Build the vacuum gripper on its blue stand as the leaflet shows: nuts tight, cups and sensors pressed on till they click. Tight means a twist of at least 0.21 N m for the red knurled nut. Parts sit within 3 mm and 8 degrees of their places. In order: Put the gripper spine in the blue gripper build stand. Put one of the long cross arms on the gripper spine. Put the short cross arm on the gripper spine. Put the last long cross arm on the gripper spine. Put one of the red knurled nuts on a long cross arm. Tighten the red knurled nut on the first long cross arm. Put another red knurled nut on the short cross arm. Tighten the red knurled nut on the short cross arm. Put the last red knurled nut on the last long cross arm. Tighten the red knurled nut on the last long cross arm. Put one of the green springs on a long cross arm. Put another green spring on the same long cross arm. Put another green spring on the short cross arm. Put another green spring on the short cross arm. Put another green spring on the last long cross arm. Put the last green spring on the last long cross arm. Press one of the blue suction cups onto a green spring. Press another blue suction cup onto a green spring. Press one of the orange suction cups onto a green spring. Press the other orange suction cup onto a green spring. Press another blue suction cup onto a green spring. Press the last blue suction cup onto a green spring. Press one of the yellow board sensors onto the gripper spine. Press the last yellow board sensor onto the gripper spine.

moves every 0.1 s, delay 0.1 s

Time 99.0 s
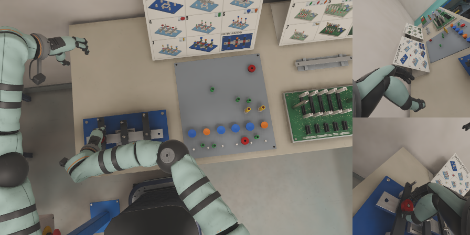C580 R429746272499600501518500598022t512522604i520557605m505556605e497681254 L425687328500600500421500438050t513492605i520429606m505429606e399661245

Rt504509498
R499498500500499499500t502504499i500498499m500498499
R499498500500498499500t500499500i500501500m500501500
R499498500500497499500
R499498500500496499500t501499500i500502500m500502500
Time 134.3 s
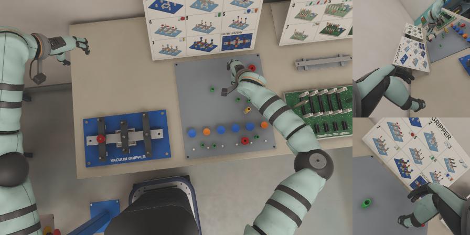C580 R554744334500600499490501599044t513511605i520568606m505568605e587675247 L426687328500600500421500438050t513492605i520429606m505429606e399661245

R544505522501497500500
R541506520
R529508513501498499500
R516511506
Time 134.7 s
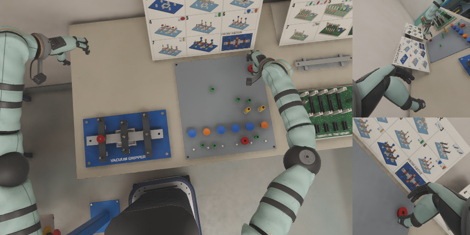C580 R574748344499600499485501599044t513511605i520568606m505568605e581683251 L426687328500600500421500438050t513492605i520429606m505429606e399661245

R506507501
hold
hold
hold
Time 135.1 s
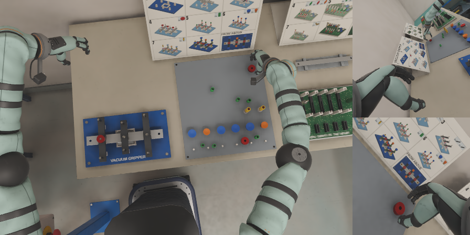C580 R576751345500600500485500599044t513511605i520568606m505568605e579685252 L426687328500600500421500438050t513492605i520429606m505429606e399661245

hold
R497497498
R496497498
hold
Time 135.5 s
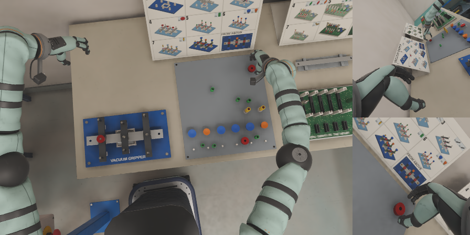C580 R576750345500600500485500599044t513511605i520568606m505568605e579685251 L426687328500600500421500438050t513492605i520429606m505429606e399661245

hold
hold
R498505498
R497513498
R497515498
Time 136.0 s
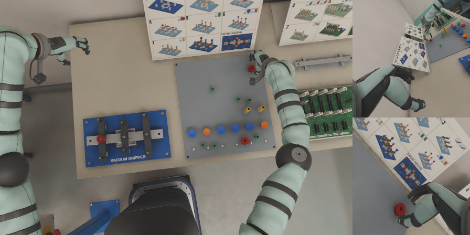C580 R575753345500600500485500599044t513511605i520568606m505568605e578687252 L426687328500600500421500438050t513492605i520429606m505429606e399661245

R499512498
R499506498
hold
R499498497
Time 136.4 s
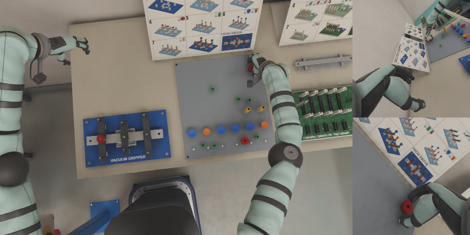C580 R575758345500600500485500599044t513511605i520568606m505568605e575690253 L426687328500600500421500438050t513492605i520429606m505429606e399661245

hold
Rt500503500i500497500m500497500
Rt500508500i500491500m500491500
Rt500512500i500487500m500488500
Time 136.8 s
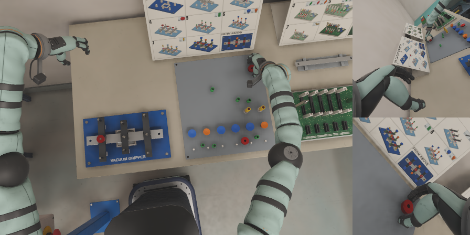C580 R575758345500600500485500599041t513512605i520566606m505566605e575690252 L426687328500600500421500438050t513492605i520429606m505429606e399661245

R498497498t500511500i500493500m500492500
Rt500504500i499494500m500494500
Rt500501499i499496499m500498499
Rt500507498i499493498m500496498
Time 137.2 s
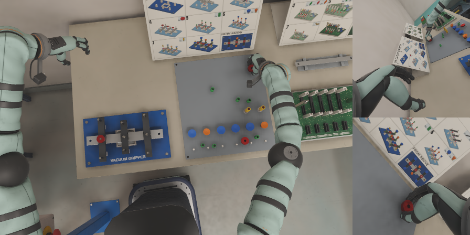C580 R575758345500600500485500599025t513520605i520557606m505557606e575690253 L426687328500600500421500438050t513492605i520429606m505429606e399661245

Rt501514496i499492497m500494497
Rt501516496i499493498
Rt502516496i499492498m499494498
hold
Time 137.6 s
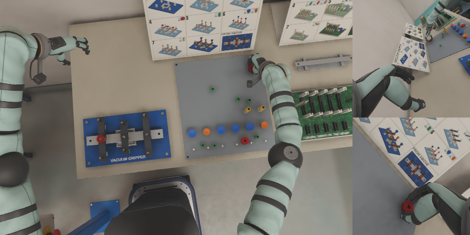C580 R575758345500600500485500599022t513520604i520555605m506556605e575690253 L426687328500600500421500438050t513492605i520429606m505429606e399661245

hold
R498488498500499500500
R497478497500498500500
R489475492500494500500
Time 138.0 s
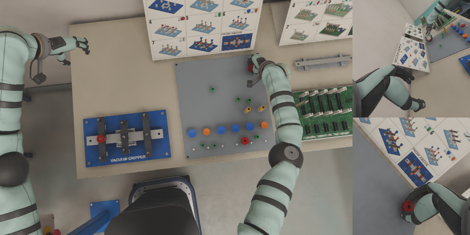C580 R575756345500600500484500599022t513521604i520555605m505556605e576689252 L426687328500600500421500438050t513492605i520429606m505429606e399661245

R480478487500488500500e515485494
R475484484500485500500
R472489482500483501500
R471492482500481501500
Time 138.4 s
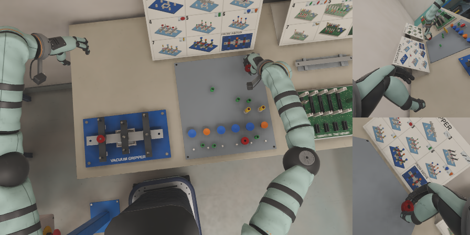C580 R568748341501600500469500595022t513521604i520555605m505556605e584682249 L426687328500600500421500438050t513492605i520429606m505429606e399661245

R471493482500481500500
R470493482499482501500
R470493483499482501500
R470493483500481500500
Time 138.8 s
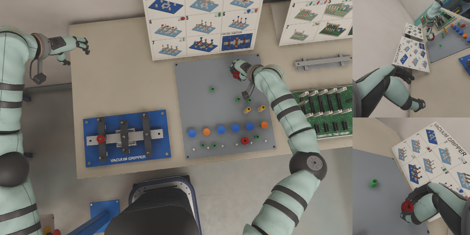C580 R555745333500600500444500583022t513521604i520555605m505556605e587682246 L426687328500600500421500438050t513492605i520429606m505429606e399661245

R470493482500481500500
R471493482500482501500
R471493482500482501500
R470493483499482500500e493500505
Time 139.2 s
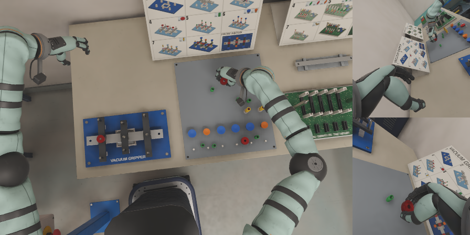C580 R542743326500600500423500564022t513521604i520555605m505556605e587683246 L426687328500600500421500438050t513492605i520429606m505429606e399661245

R470493483499482500500e491500508
R471493483500482500500e491502507
R471493483500482501500t500515496e490503507
R471493482499482501500
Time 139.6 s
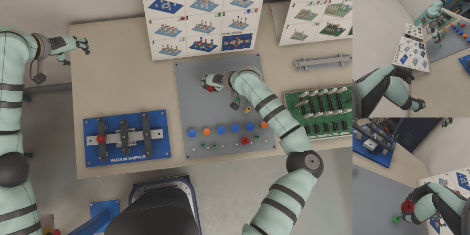C580 R529741319501600500409500541022t513521604i520555605m505556605e585683248 L426687328500600500421500438050t513492605i520429606m505429606e399661245

R471494482499482500500
R471493483500482500500
R472493483500482500500
R472494483500482500500
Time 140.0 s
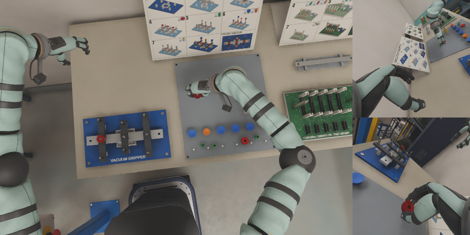C580 R517739312500600500401500513022t512521604i520555605m505556605e580684251 L426687328500600500421500438050t513492605i520429606m505429606e399661245

R471494483500482500500
R471493482500482500500
R472493482500482500500
R471493483499482500500
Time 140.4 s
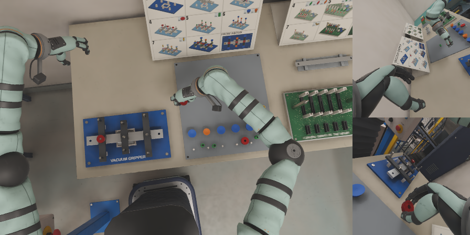C580 R504737304500600500401500485022t512521604i520555605m505556605e573685255 L426687328500600500421500438050t513492605i520429606m505429606e399661245

R471493483499482500500
R472493483500482500500
R472494483500482500500
R471495482500482500500
